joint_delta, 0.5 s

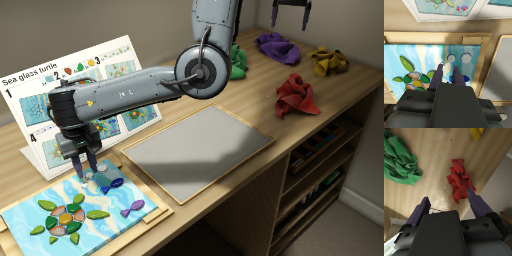R joints -50 -1 4 142 49 -92 17, 130 -320 255, 0 0 -100, -94 -34 0, 94. L joints -11 17 29 78 -58 -66 8, 292 479 75, 0 0 -100, -35 -94 0, 26. Torso joints 761. Base. Camera -329 829 708, 49 -63 -61, -79 -61 -1

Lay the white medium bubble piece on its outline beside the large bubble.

L475495652555294477565568 B500500500
